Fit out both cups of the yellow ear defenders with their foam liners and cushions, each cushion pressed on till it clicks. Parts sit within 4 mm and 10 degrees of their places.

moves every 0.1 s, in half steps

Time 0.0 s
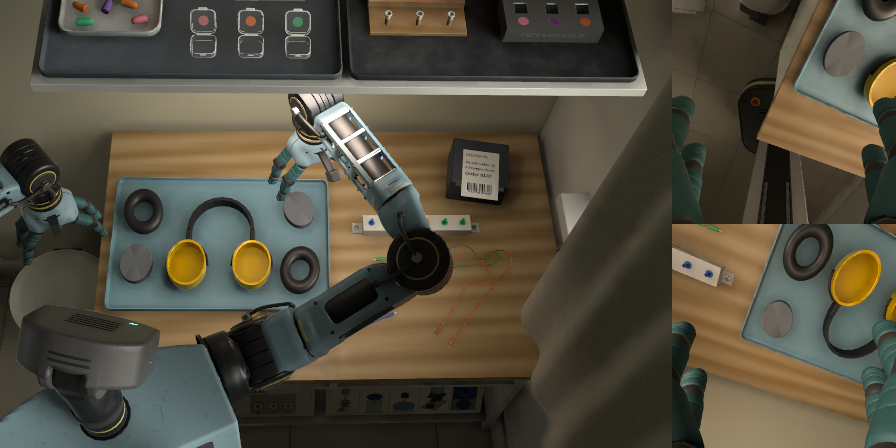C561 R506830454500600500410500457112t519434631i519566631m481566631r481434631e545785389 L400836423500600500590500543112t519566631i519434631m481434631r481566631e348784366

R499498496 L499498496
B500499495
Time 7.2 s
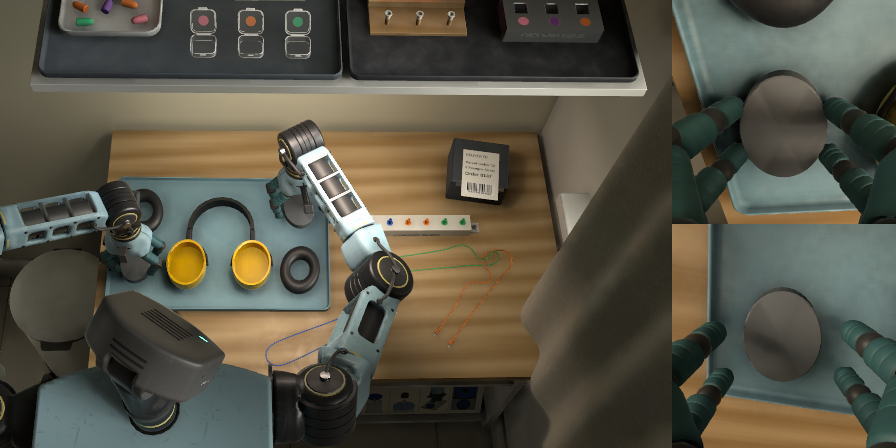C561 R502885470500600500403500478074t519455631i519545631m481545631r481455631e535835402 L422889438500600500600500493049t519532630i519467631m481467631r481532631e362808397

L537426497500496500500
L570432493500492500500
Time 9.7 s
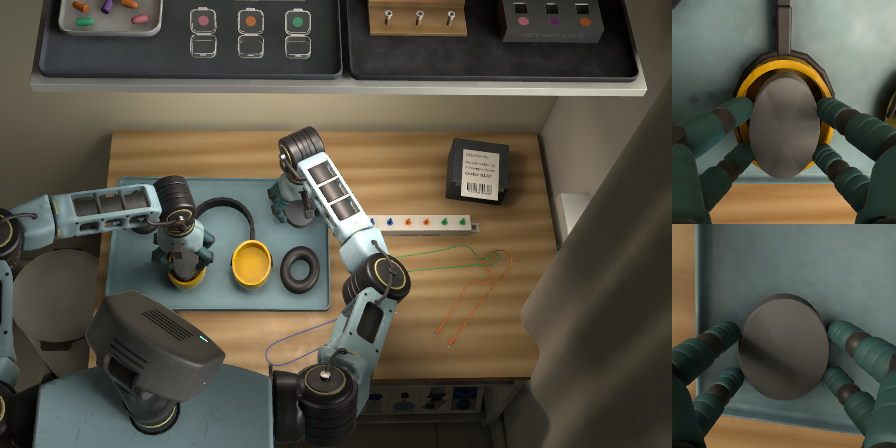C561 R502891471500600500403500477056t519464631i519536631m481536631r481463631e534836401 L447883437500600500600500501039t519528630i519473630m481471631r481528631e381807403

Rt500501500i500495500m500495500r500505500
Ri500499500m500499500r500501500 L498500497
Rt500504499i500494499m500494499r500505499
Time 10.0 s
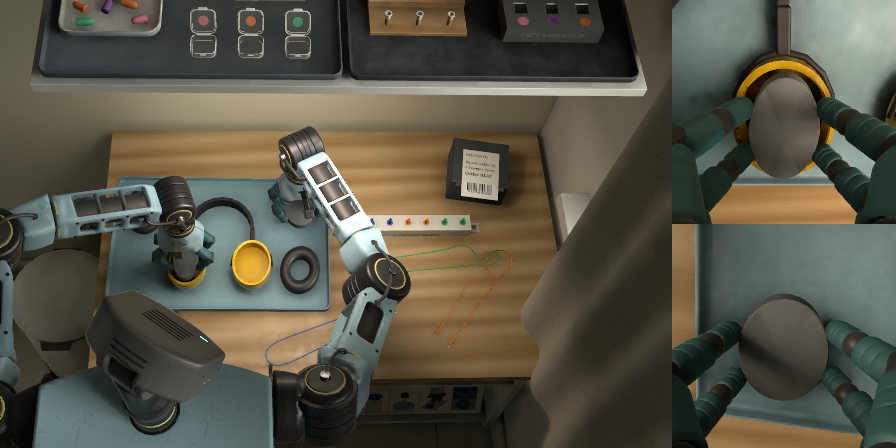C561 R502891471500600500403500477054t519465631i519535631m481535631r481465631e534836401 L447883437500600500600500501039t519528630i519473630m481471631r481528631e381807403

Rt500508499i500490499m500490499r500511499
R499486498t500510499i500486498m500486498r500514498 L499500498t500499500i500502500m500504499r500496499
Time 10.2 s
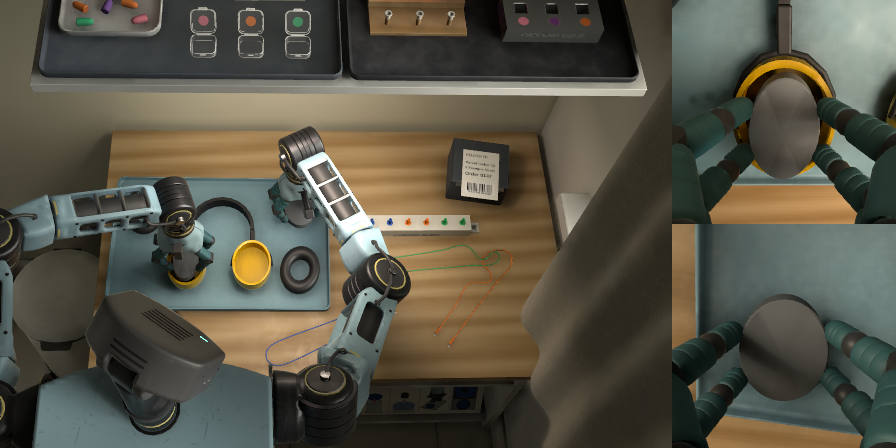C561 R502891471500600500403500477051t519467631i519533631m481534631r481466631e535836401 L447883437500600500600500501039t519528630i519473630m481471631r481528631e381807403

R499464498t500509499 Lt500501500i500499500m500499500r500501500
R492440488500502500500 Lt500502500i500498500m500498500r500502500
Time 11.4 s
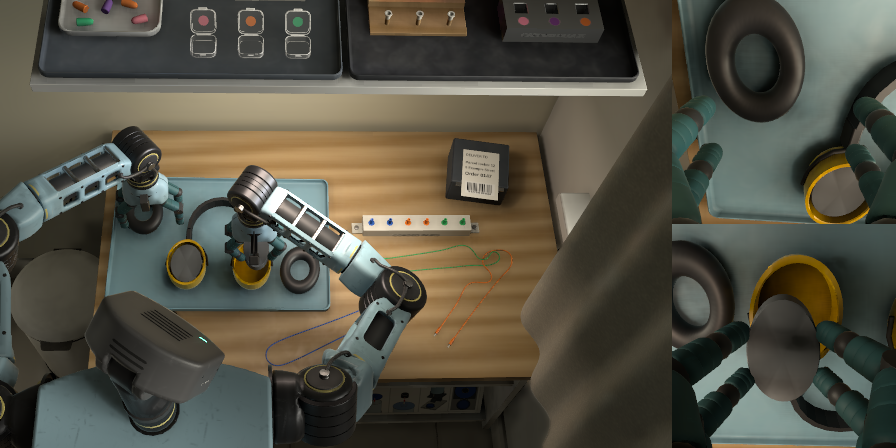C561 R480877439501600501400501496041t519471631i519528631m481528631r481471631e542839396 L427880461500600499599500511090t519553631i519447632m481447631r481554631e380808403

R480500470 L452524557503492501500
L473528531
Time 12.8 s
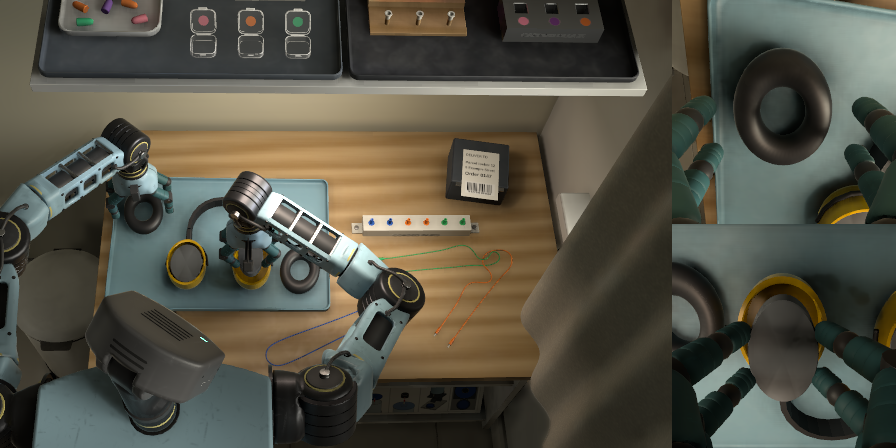C561 R479878436500600500400500497039t519472630i519527630m481527631r481472630e541840396 L423885467500600500599500515087t519551631i519449632m481448631r481552631e383812403

R501522497 L499538496t500496500m500505500r500495500
R501522497 L499534496t500496500i500504500m500505500r500495500
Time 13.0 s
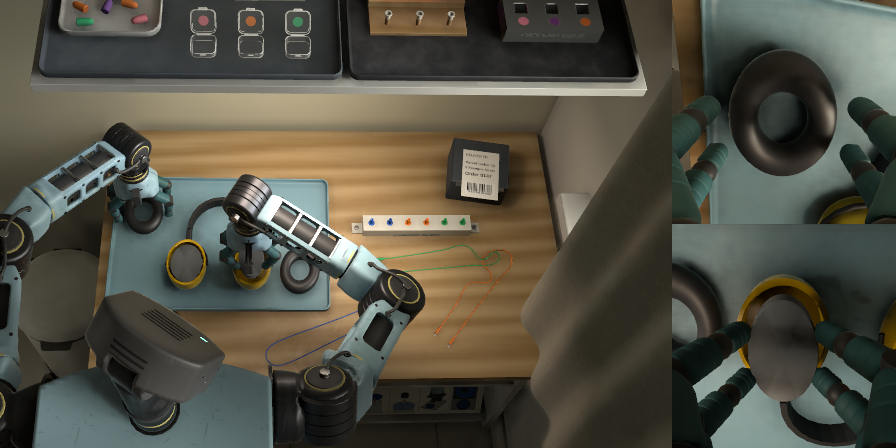C561 R479880436500600500400500497039t519472630i519527630m481527631r481472630e541841396 L423888467500600500599500517083t519549631i519450632m481451631r481550631e383814403

R501518497 L499522496t500496500m500505500r500495500
R501516497 Lt500496500i500504500m500505500r500495500
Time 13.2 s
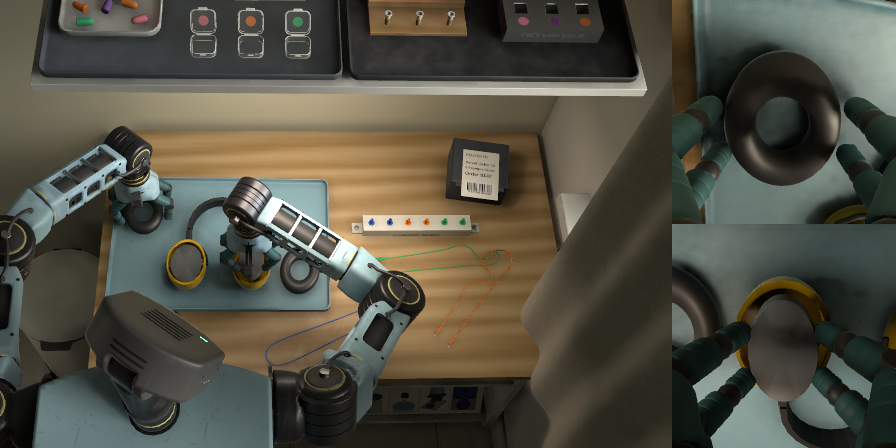C561 R479882436500600500400500497039t519472630i519527630m481527631r481472630e541842395 L423890467500600500599500517078t519546631i519453631m481454631r481546631e384815403

R501510497 L499502498t500496500i500504500m500505500r500495500
Lt500496500m500505500r500495500
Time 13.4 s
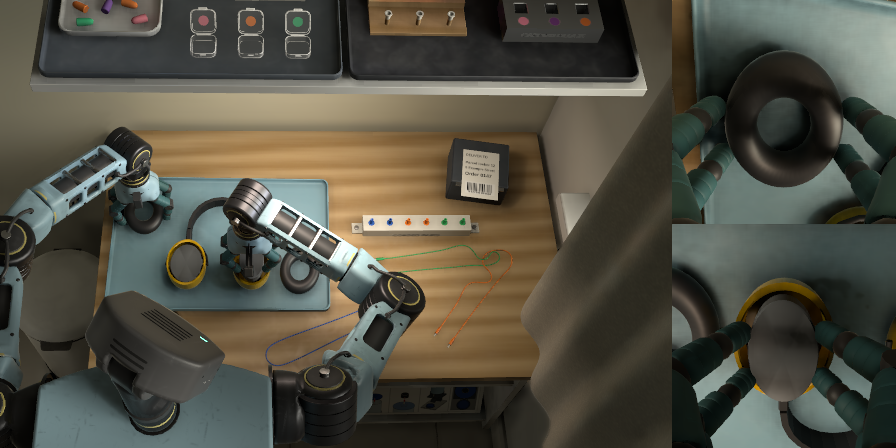C561 R479883436500600500400500497039t519472630i519527630m481527631r481472630e542842395 L423891467500600500599500517073t519544631i519455631m481456631r481544631e384815403

Lt500496500i500504500m500505500r500495500
R499500498 Lt500501500i500504500m500501500r500499500
Lt500499500i500501500m500503500r500497500
Lt500496500i500506500m500508500r500492500
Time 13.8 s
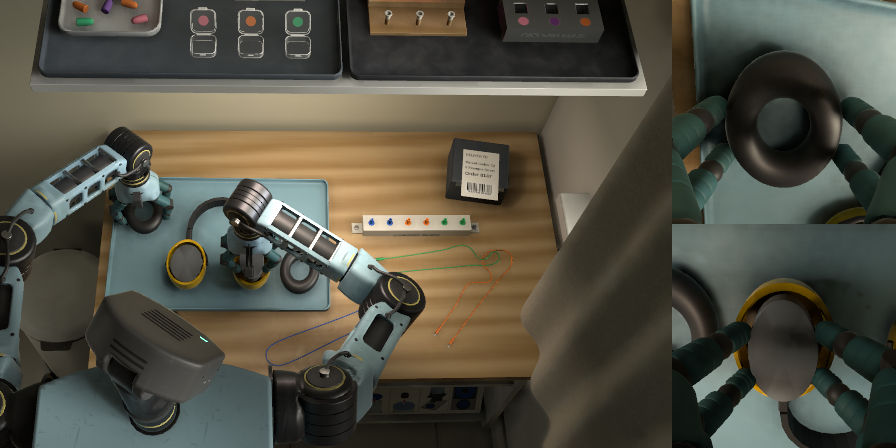C561 R479883436500600500400500497039t519472630i519527630m481527631r481472630e542842395 L423891467500600500599500517071t519543631i519456631m481457631r481542631e384815403

Lt500491500i500512500m500514500r500486500
Rt500503499i500496499m500495499r500505499 L498494497t500491499i500514499m500515499r500485499
Rt500501500i500499500m500498500r500502500 L498474497
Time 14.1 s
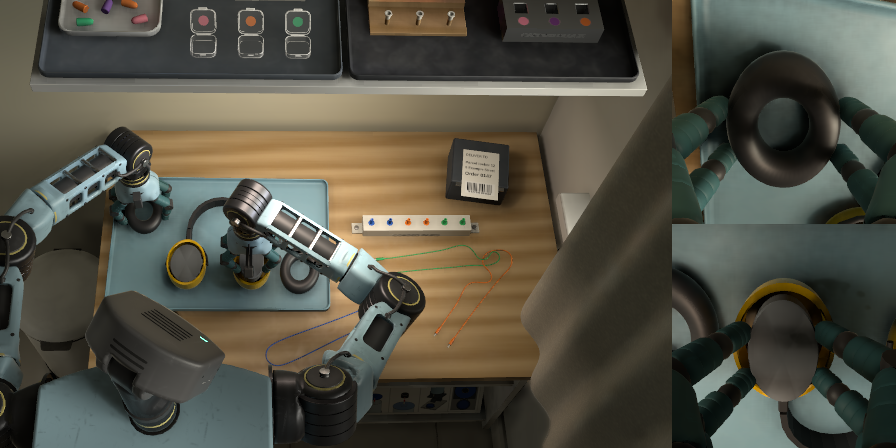C561 R479883436500600500400500497039t519472630i519527630m481527631r481472630e542842395 L423891467500600500599500517067t519541631i519458631m481459631r481540631e384815403

R499500498t500499500i500501500m500501500r500499500 L499450496
R499498498t500497500i500503500m500503500r500497500 L508424487502502499500
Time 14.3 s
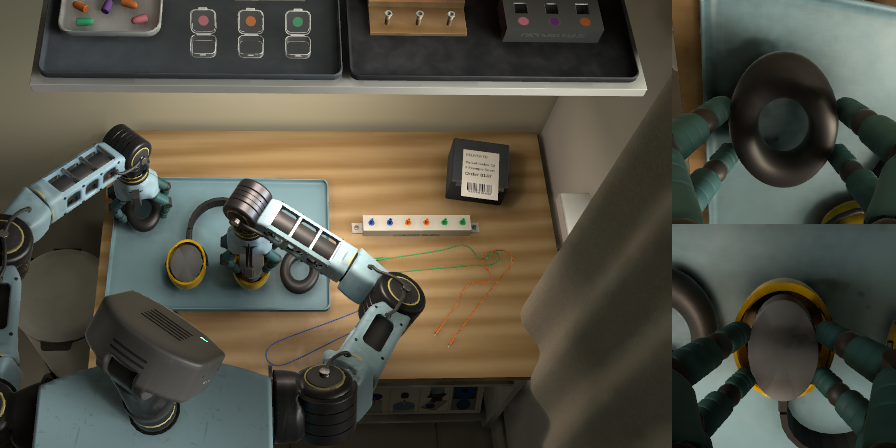C561 R479883436500600500400500497041t519471630i519528630m481528631r481471631e542842395 L422887467500600500599500517064t519540631i519460631m481461631r481539631e383813403

R501496497500498500500t500495500i500505500m500505500r500495500 L518412473499504498500
R508486497500488500500t500483500i500518500m500519500r500482500 L538430447499508498500
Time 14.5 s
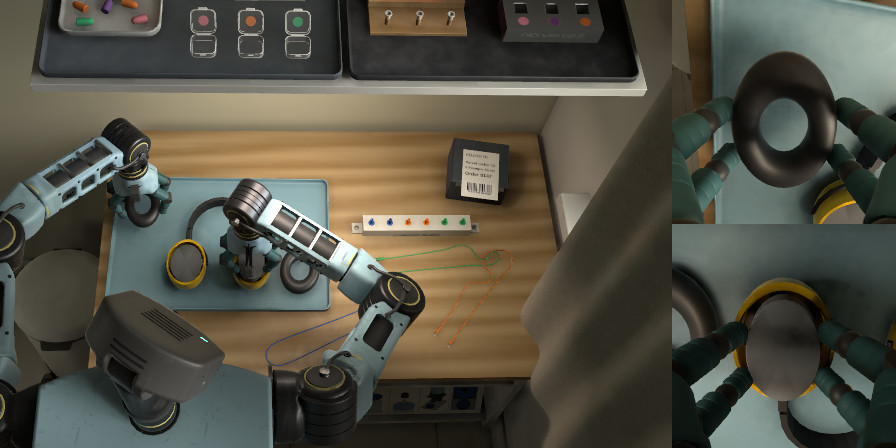C561 R479883436500600500400500497044t519469630i519529630m481530631r481470631e542842395 L423882466500600500599500516062t519539631i519461631m481462631r481538631e381809403

R518476497500472500500t500473500i500528500m500528500r500473500 L559458423499512498500t500495500
R530476498500450500500t500473500i500529500m500529500r500472500 L572484407500514500500i500508500
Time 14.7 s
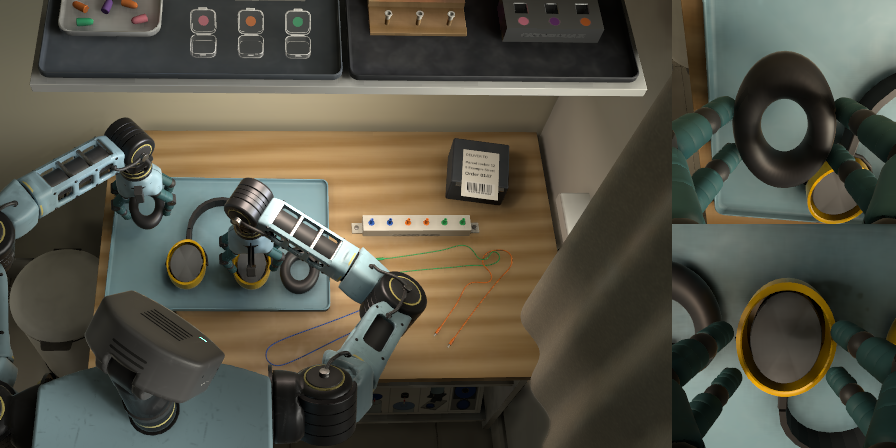C561 R480882436500600500400500491073t519454631i519543631m481544631r481456631e543841395 L428876460500600501599500513060t519538631i519462631m481463631r481538631e378806402

R541484496500434500500t500483500 L575494402500514500500
R547492497500426500500i500510500 L576500399497512499500
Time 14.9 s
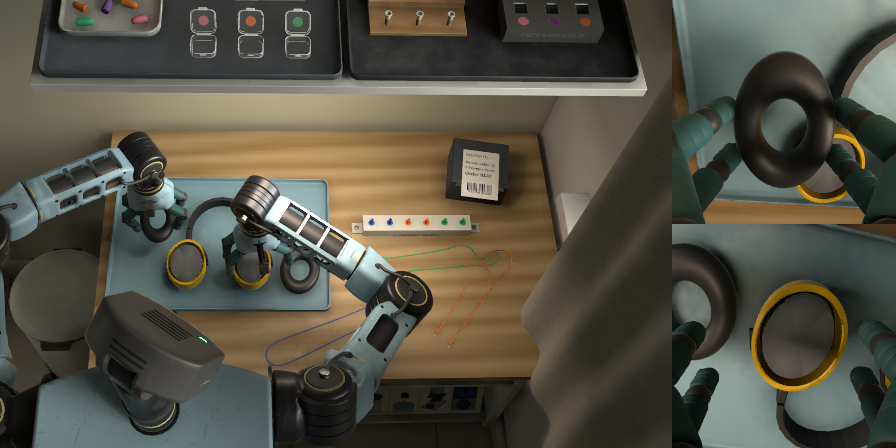C561 R483880436500600500404500473104t519439631i519559631m481560631r481441631e545839394 L434875452500600501600500509060t519538631i519462631m481463631r481537631e377805402

R549496497500422500500 L573500401497512499500
R549498497502422499500 L561500416497510499500
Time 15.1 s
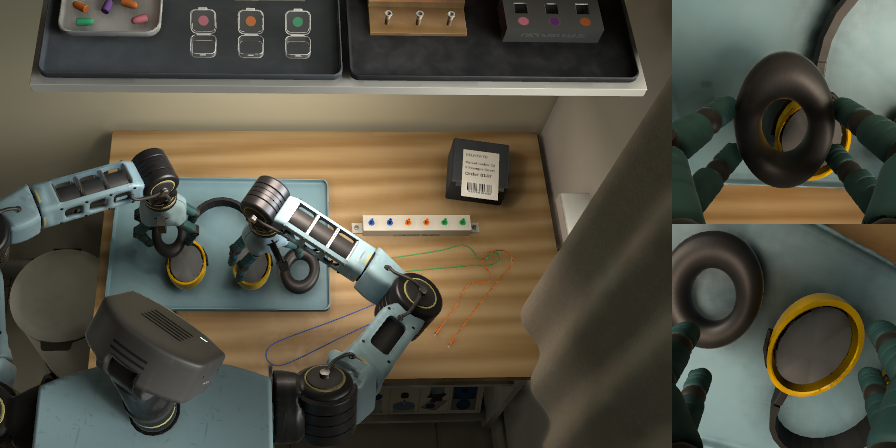C561 R486880436500600500410500457109t519437631i519563631m481563631r481438631e549838393 L439875446500600501600500506059t519538631i519463631m481463631r481537631e378804402

R549500497502420499500 L546500437497508499500
R548500496502420499500 L527500462e514494503
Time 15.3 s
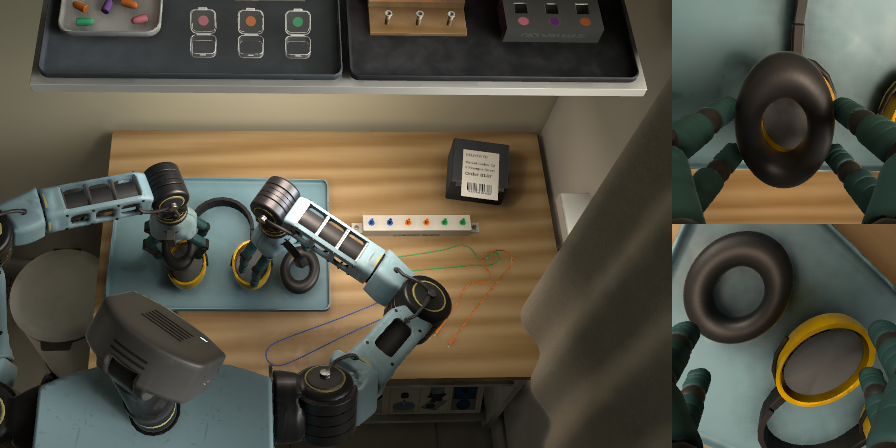C561 R492880436499600501426500433110t519437631i519563631m481563631r481437631e552836391 L445875438500600501600500503059t519538631i519463631m481463631r481537631e379803402

R549500497499422498500 L512500479499502498500
R548502496499422498500
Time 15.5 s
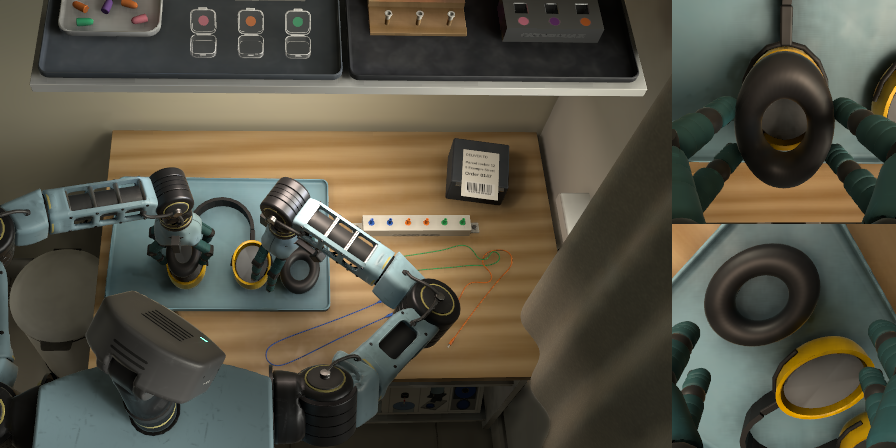C561 R496880436499600501444500417110t519437631i519563631m481564631r481437631e556834389 L447875436500600500600500502059t519538631i519463631m481463631r481537631e380802402

R547508497499424498500
R537518497500434500500
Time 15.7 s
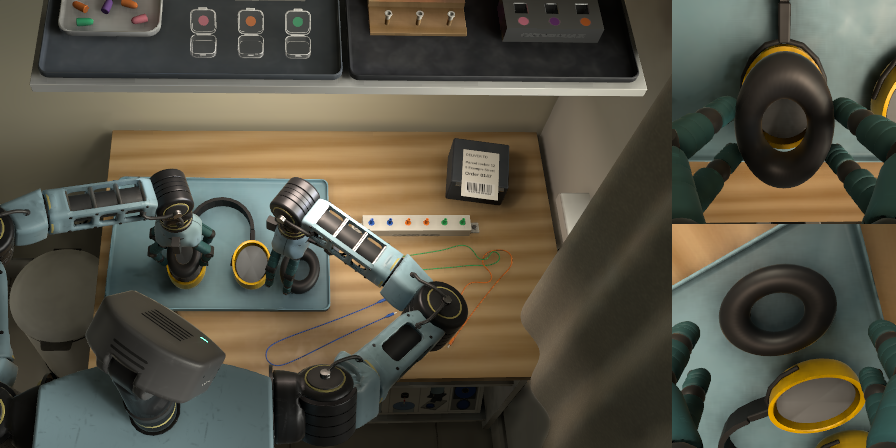C561 R500880436499600500464500407110t519437631i519563631m481564631r481437631e558833387 L447875435501600500600499502059t519538631i519463631m481463631r481537631e380802402

R525526497500448500500
R510520498502468499500
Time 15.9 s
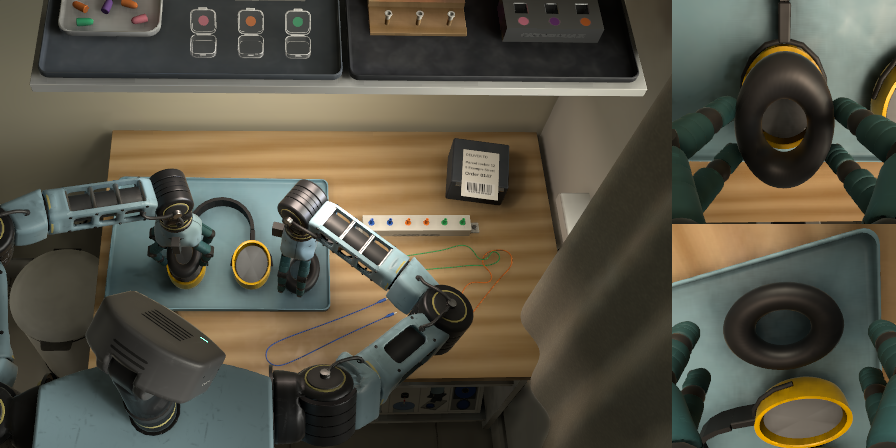C561 R503882436499600500480500402110t519437631i519563631m481564631r481437631e560833385 L447875435501600500600499502059t519538631i519463631m481463631r481537631e379802402

R503510498
hold
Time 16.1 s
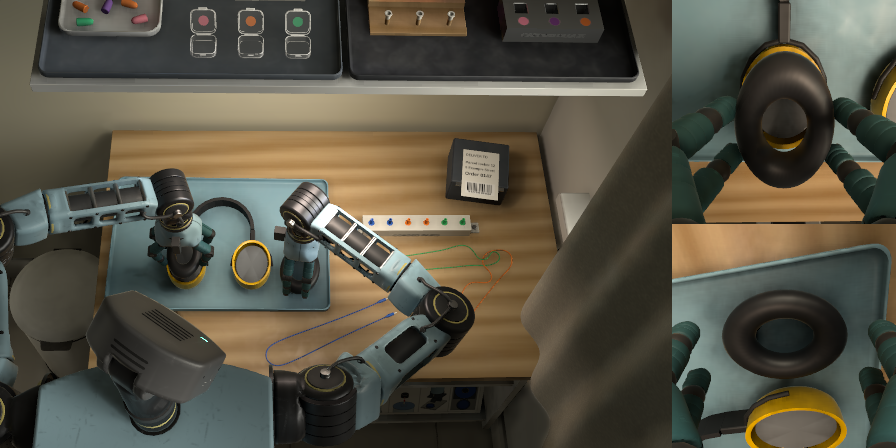C561 R503884436499600500487500401110t519437631i519563631m481564631r481437631e560833384 L447875436501600500600499502059t519538631i519463631m481463631r481537631e379802402

hold
hold
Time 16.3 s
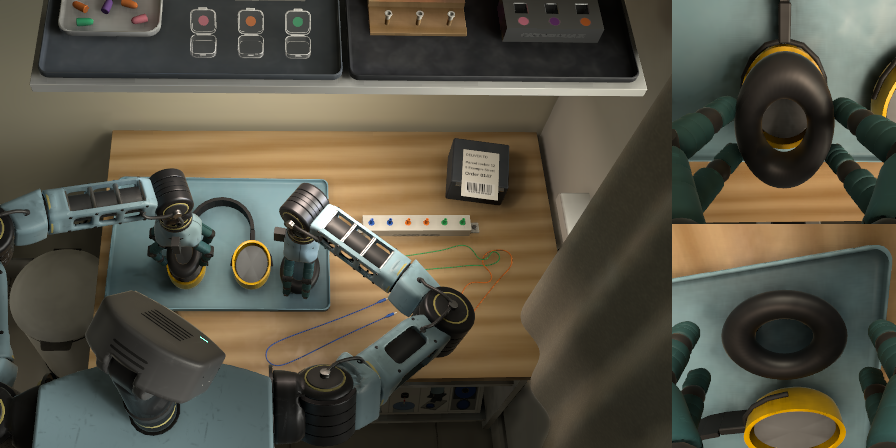C561 R503884436500600501487501401110t519437631i519563631m481564631r481437631e560833384 L447875436501600500600499502059t519538631i519463631m481463631r481537631e379802402

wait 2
R496500498
hold
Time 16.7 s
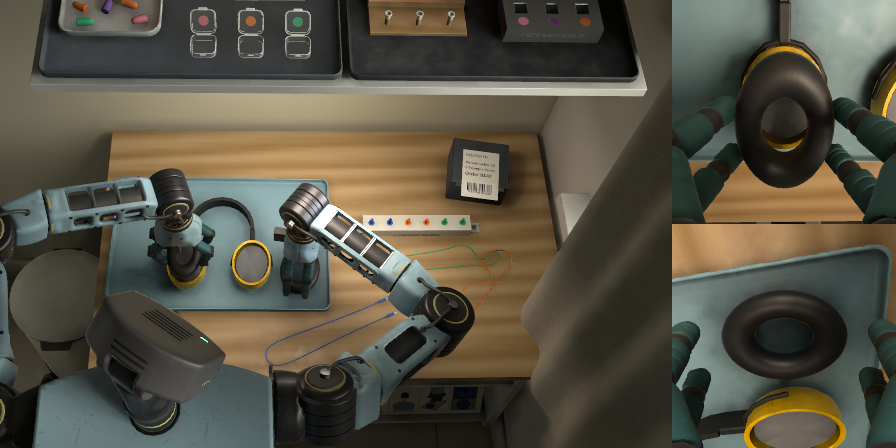C561 R503884436500600501487501401110t519437631i519563631m481564631r481437631e560833384 L447875436501600500600499502059t519538631i519463631m481463631r481537631e380802402

hold
hold
R499512498t500505500i500496500m500495500r500505500 L500512500
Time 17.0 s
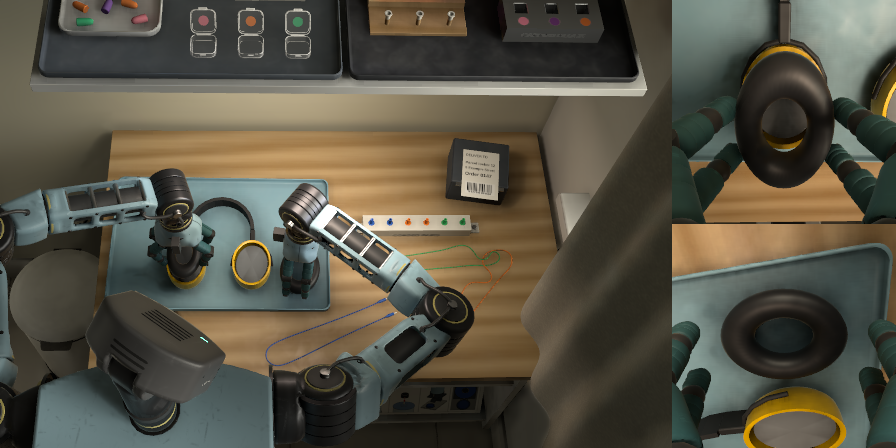C561 R503884436500600501487501401110t519437631i519563631m481564631r481437631e560833385 L447875436501600500600499502059t519538631i519463631m481463631r481537631e380802402

R499526498497498499500 L498524501501500502500
R499536498t500505500i500496500m500495500r500505500 L498532501
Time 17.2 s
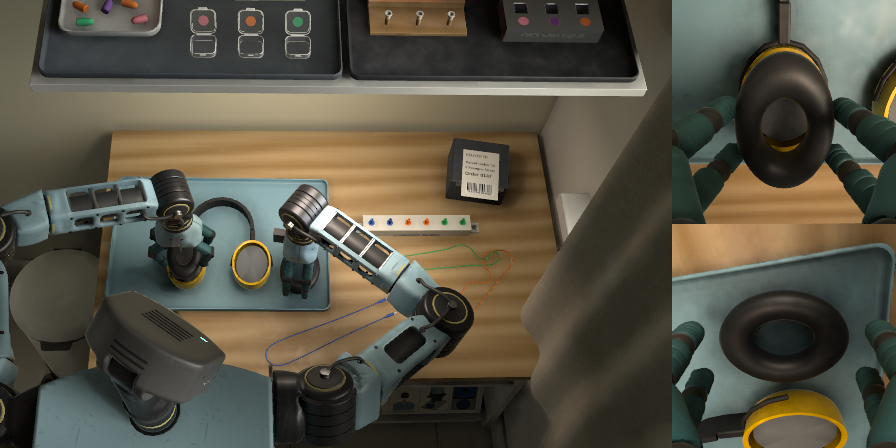C561 R503886436500600500487500401103t519441631i519560631m481560631r481441631e560833384 L447877436500600500600500502059t519538631i519463631m481463631r481537631e380803403

R497534499t500505500i500496500m500495500r500505500 L497530499
R499522498t500505500i500496500m500495500r500505500 L499526498
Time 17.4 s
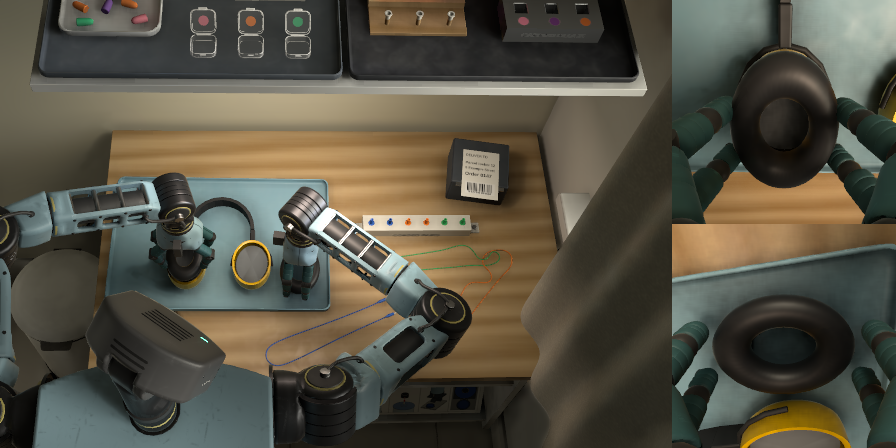C561 R503889436500600499488499401098t519444631i519558631m481557631r481443631e559835385 L447880436500600500600500502060t519538631i519462631m481463631r481537631e381804403

Rt500505500i500496500m500495500r500505500 L499522498
Rt500505500i500496500m500495500r500505500 L499514498
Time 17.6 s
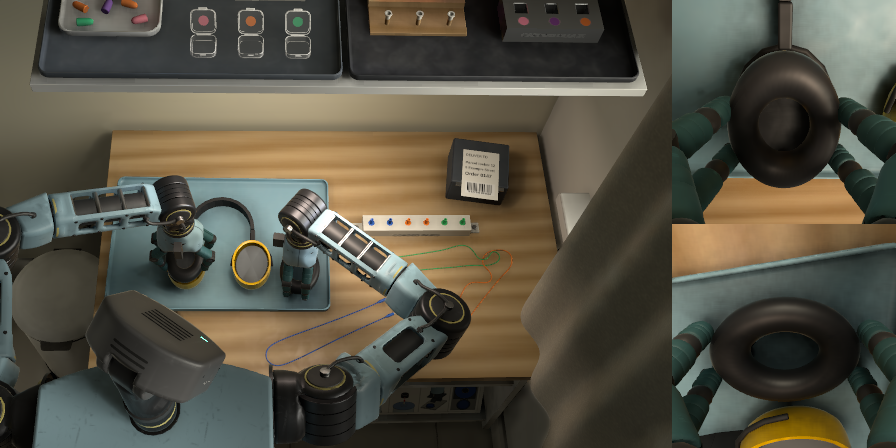C561 R503890436500600499488499401093t519447631i519556632m481555631r481446631e559835384 L447882436500600500600500502061t519539631i519461632m481462631r481538631e381805403

Rt500499500i500496500m500501500r500505500
Rt500501500i500498500m500497500r500503500
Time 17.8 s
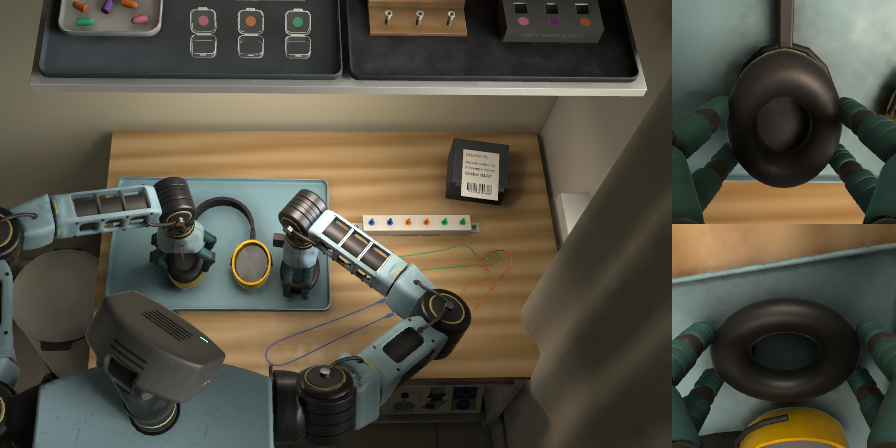C561 R503891436500600499488499401091t519448631i519555631m481554631r481448631e559835384 L447883436500600500600500502062t519539631i519461632m481461631r481538631e381806403

Rt500505500i500493501m500491501r500507501
Rt500510501i500487502m500485502r500513502
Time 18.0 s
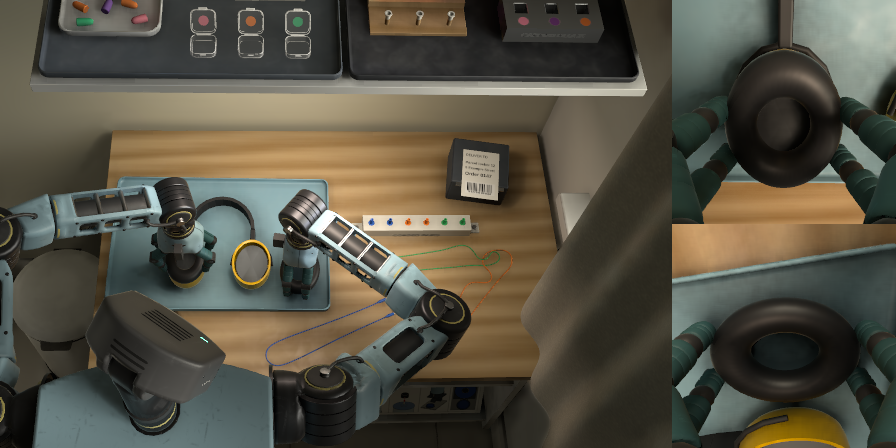C561 R503891436500600499488499401089t519449631i519554631m481553631r481449631e559835384 L447883436500600500600500502064t519540631i519460632m481460631r481539631e381806403

Rt500510501i500486502m500485502r500515502
Rr500514501 L498500497t500483498i500527495m500528495r500472495
Lt500468493i500548484m500548483r500452483
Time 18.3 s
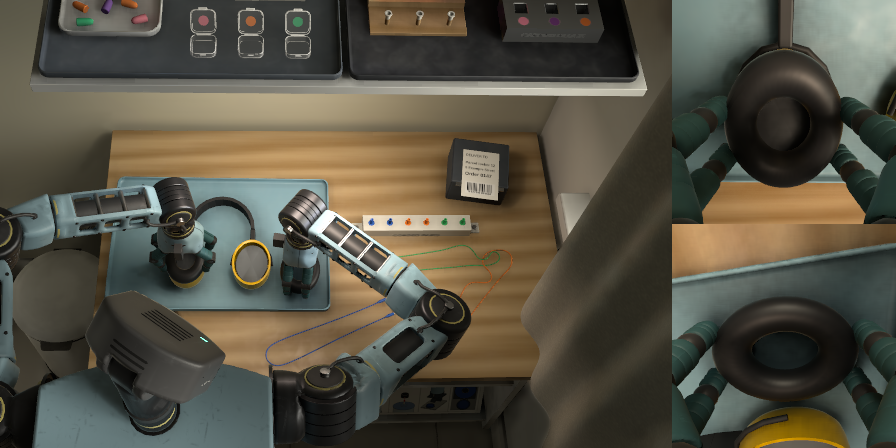C561 R503890436500600499488499401085t519451631i519552632m481550632r481451632e559835384 L447883436500600500600500502065t519540631i519459632m481460631r481539631e381806403

Ri500488501 L499504498t500459487i500559472m500559471r500442471
L499508498r500442470
L499512498i500559471
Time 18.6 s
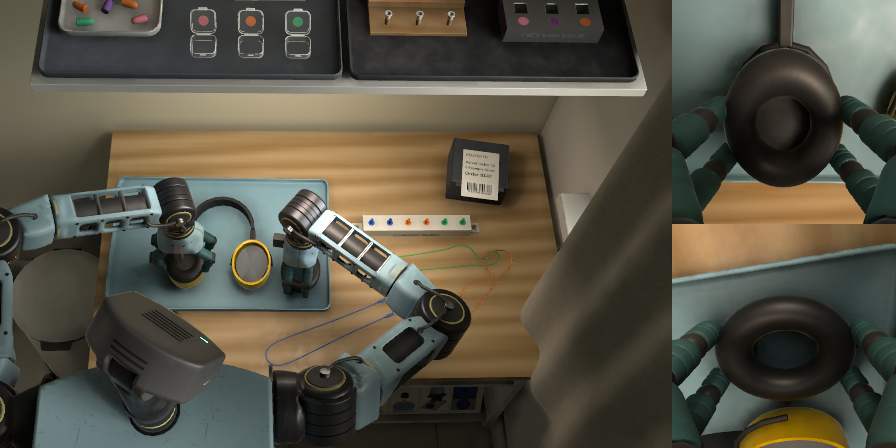C561 R503890436500600499488499401083t519451632i519551632m481549632r481453632e559835384 L447883436500600500600500502065t520540631i519459632m481460631r481539631e381806403

L499518498m500559470
L497522499
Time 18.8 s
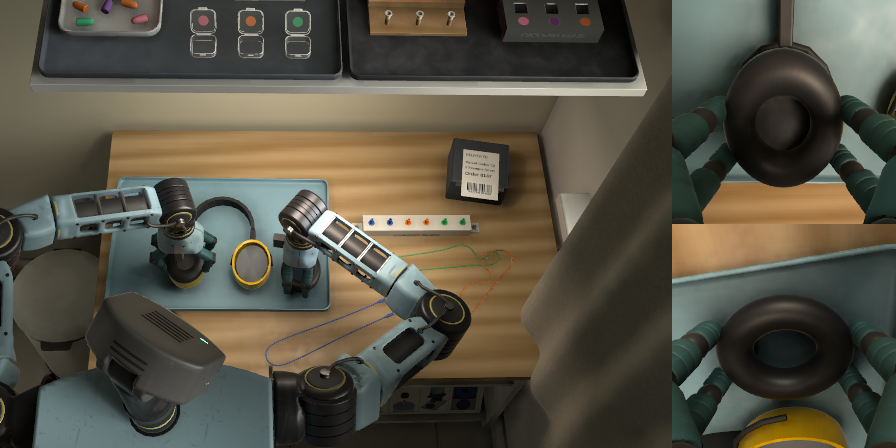C561 R503890435500600499488499401081t519452632i519550632m481547632r481454632e559835384 L447883436500600501600500502065t520540631i519459631m481460631r481539631e381806403

L497526499
L497528499
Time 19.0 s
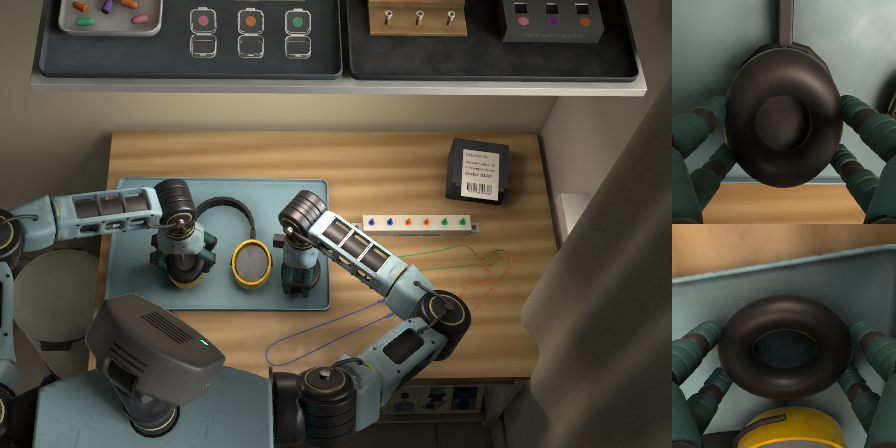C561 R503890435500600499488499401080t519453632i519549632m481547632r481455632e559835384 L447883436500600501600500502066t520540631i519458631m481460631r481539631e381806403

hold
L497522499
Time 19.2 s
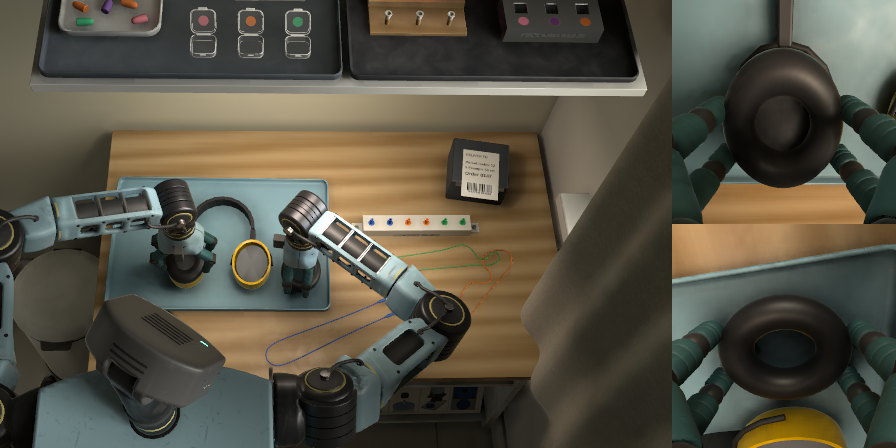C561 R503890435500600500488499401079t519453632i519549632m481546633r481455632e559835384 L447883436500600501600500502066t520540631i519458631m481459631r481539631e382807403

Rm500493500r500507500 L497512499
L497500499
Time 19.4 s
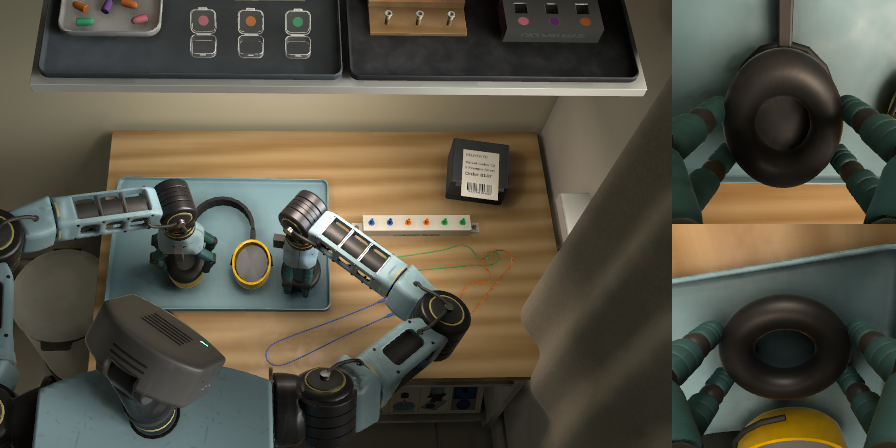C561 R503890435500600499488499401079t519453632i519548632m481546632r481456632e559835385 L447883436500600501600500502067t520540631i519458631m481459631r481539631e382807403

L497490499
Ri500491501 L496484498
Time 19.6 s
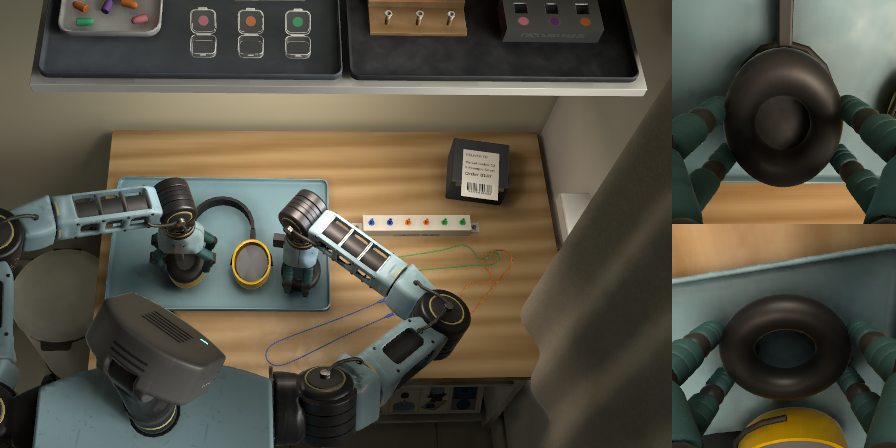C561 R503891436500600499488499401079t519454632i519548632m481546632r481456632e559835384 L447883436500600500600500502067t520540631i519458631m481459631r481539631e381806403

hold
hold
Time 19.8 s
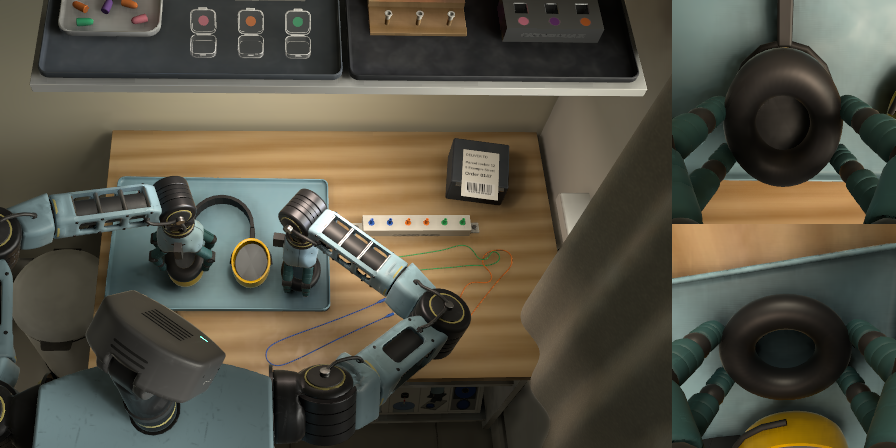C561 R503891436500600499488499401078t519454632i519548632m481546632r481456632e559835384 L447882436500600500600500502067t520540631i519458631m481459631r481539631e381806403

hold
hold
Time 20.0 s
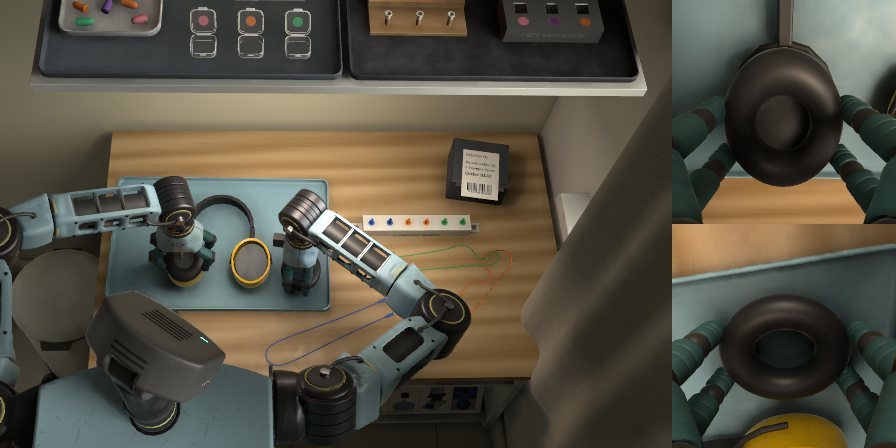C561 R503890436500600499488499401078t519454632i519548633m481545632r481456632e559835384 L447881436499600500600501502067t520540631i519458631m481459631r481539631e381805403

hold
R499470498 L499504498t499478496i500535493m500535492r500466492
R494440499 L499508498t500501500i500501500m500499500r500501500
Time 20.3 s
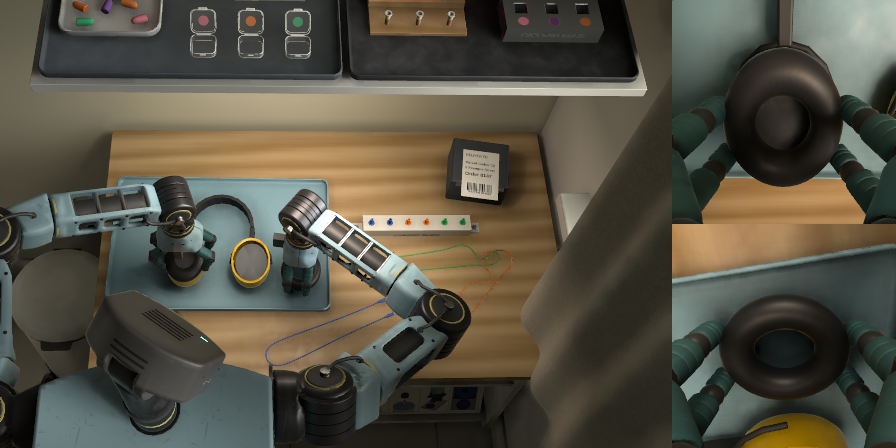C561 R503890436500600499488499401078t519454632i519547633m481545632r481456632e559835384 L447881436499600500600501502067t520540631i519458631m481459631r481539631e381805403

R473414499502494499500 L499508498t500502500i500498500m500498500r500502500
R444412500500488500500 L499498498t500504500i500496500m500496500r500503500
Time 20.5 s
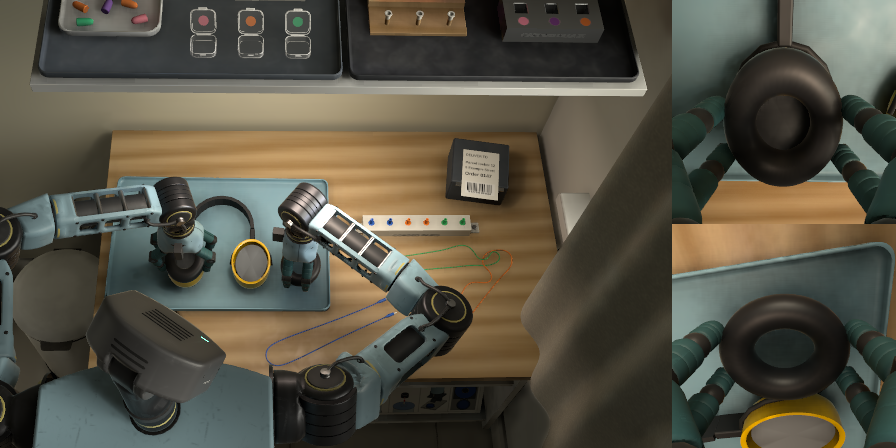C561 R502883436500600500488500401077t519454632i519547633m481545632r481456632e559833386 L447883436499600500600501502071t520543631i519456631m481457631r481542631e381806403

R409438502500484500500 L498472497t500509500i500490500m500491500r500510500
R384466505500482500500i500493500 L492446496t499511500i500489500m500489500r500513500
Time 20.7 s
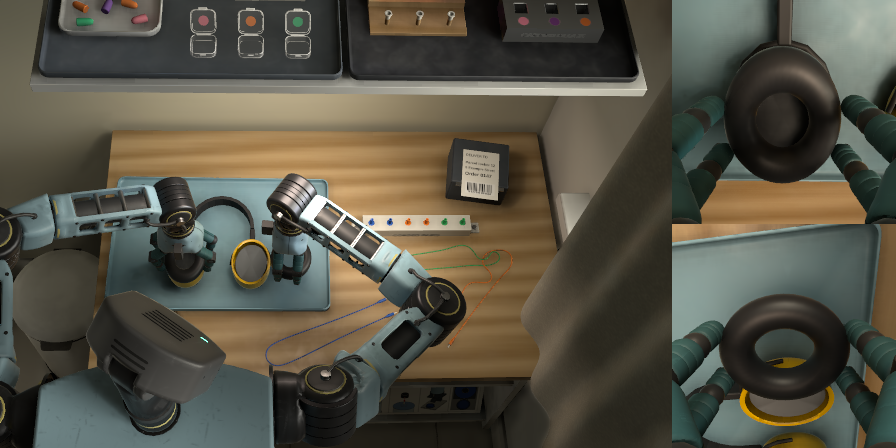C561 R498877436500600500492500400077t519454632i519547633m481545632r481456632e555832390 L447882436500600500600500502075t520545631i519454631m481455631r481543631e381805403

R387490502502484499500 L469426487t499506500i500494500m500493500r500509500
R406496502502486499500m500495500 L442418479t499502500i500499500r500503500
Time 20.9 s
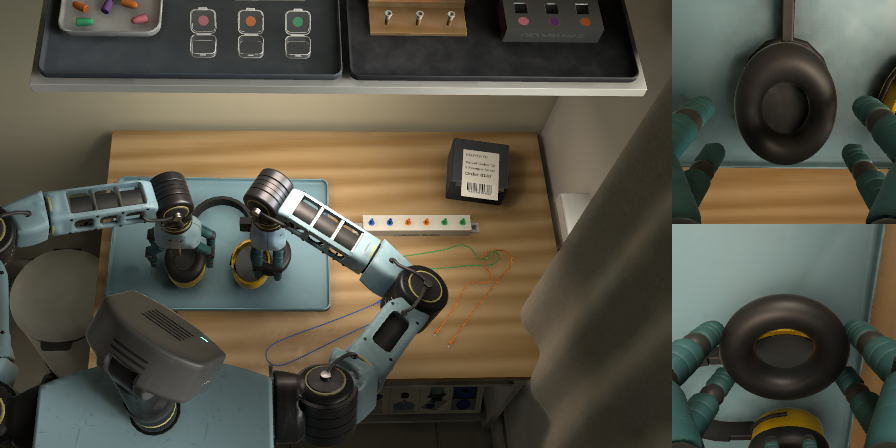C561 R486875437500600500498500400077t519454632i519547633m481545632r481456632e548833395 L446876436500600501600500502091t520553631i519446631m481448631r481552631e379803402

R443498498 L415424469i500502500m500501500
L403436462m500501500
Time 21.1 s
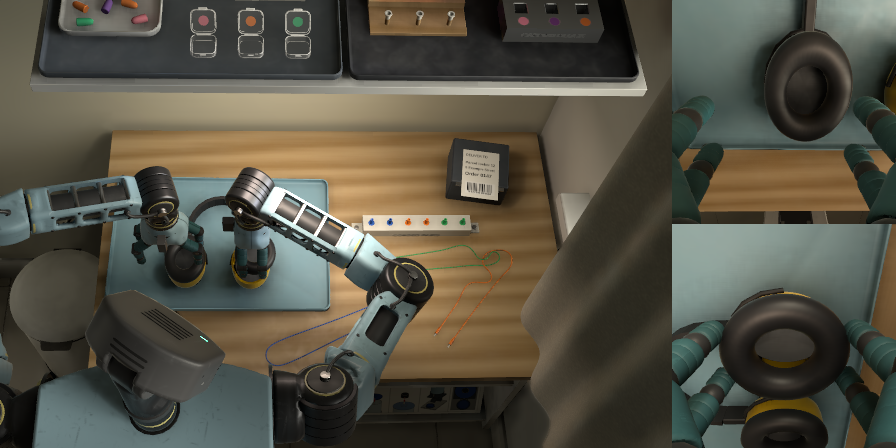C561 R479875437501600500501500400077t519454632i519547632m481545632r481456632e543834398 L439869434500600501600500502090t519553631i519447631m481447631r481553631e371799400

L412452464
L429466471e439480464
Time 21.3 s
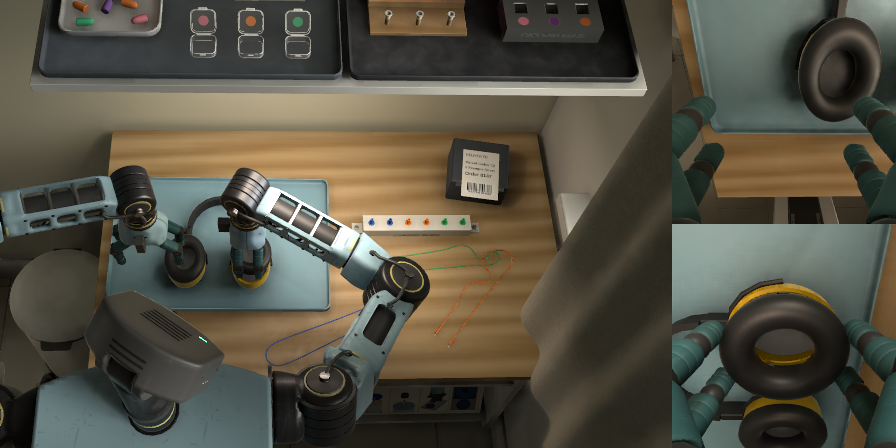C561 R478875437501600500502500400077t519454632i519547632m481545632r481456632e543834398 L431864430501600502600499502089t519553631i519447631m481448631r481553631e363797396

L457480484t499499500
L480492492497500502500
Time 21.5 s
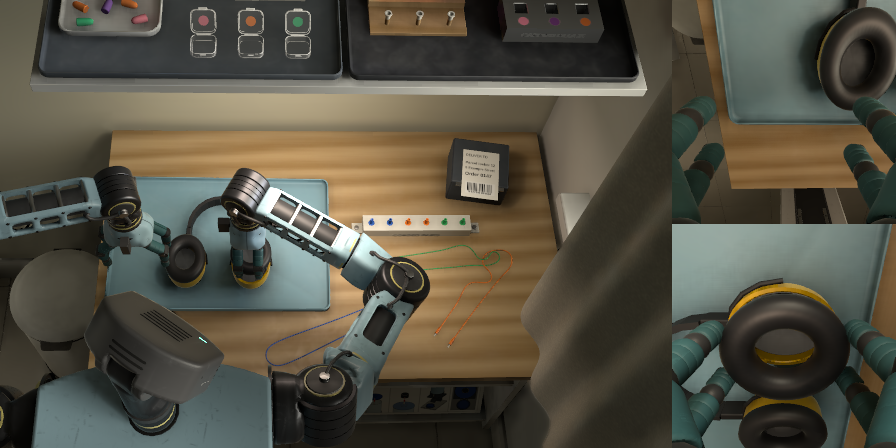C561 R478875437500600500502500400077t519454632i519547632m481545632r481456632e543834398 L426862429500600501600499502089t519553631i519448631m481448631r481553631e359795393

hold
hold
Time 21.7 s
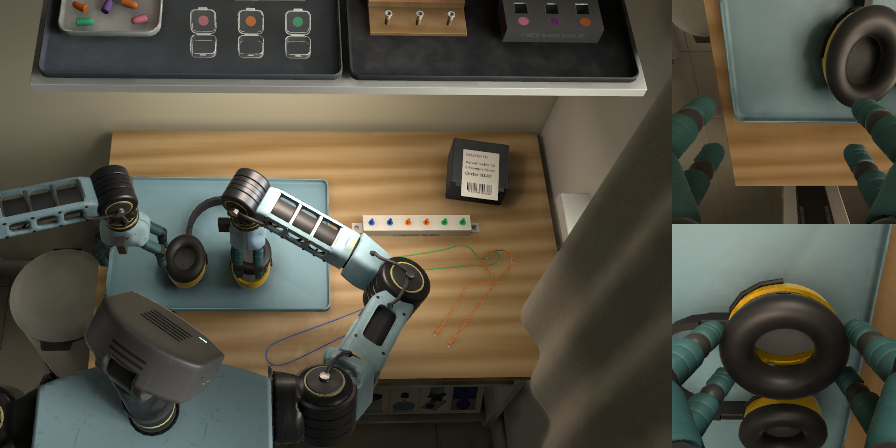C561 R478875437500600500501500400077t519454632i519547632m481545632r481456632e543834398 L426862429500600500600500502088t518552631i519448631m481448631r481553631e359795393

R499498498
hold
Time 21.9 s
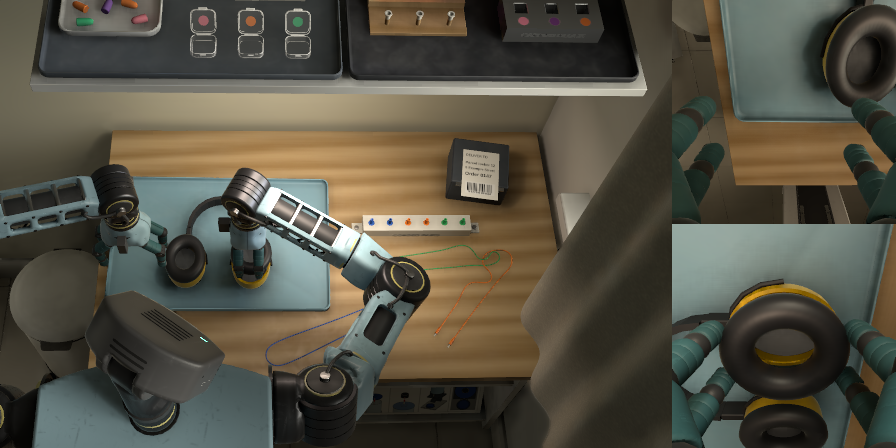C561 R478875437500600500501500400077t519454632i519547632m481545632r481456632e543834398 L426862429500600500600500502088t518552631i519448631m481448631r481553631e359795393

R499506498
R497520499
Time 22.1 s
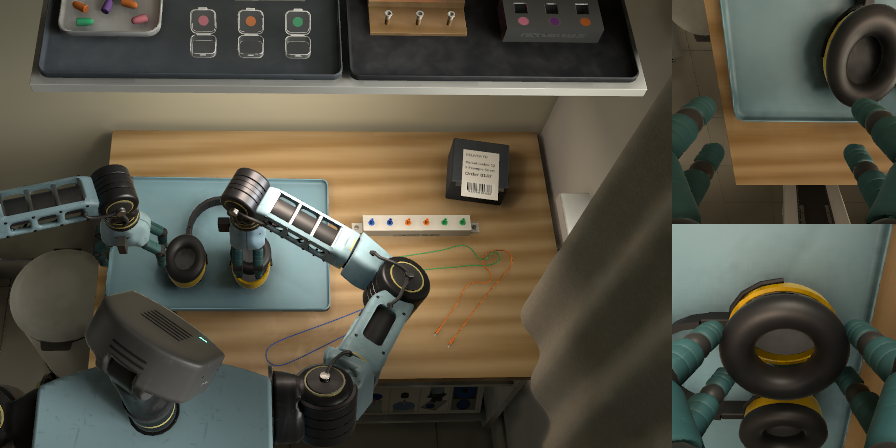C561 R478875437500600500501500400077t519454632i519547632m481545632r481456632e543834398 L426862428500600500600500502088t518552631i519448631m481448631r481553631e359795393

R497530499
R497530499499500503500
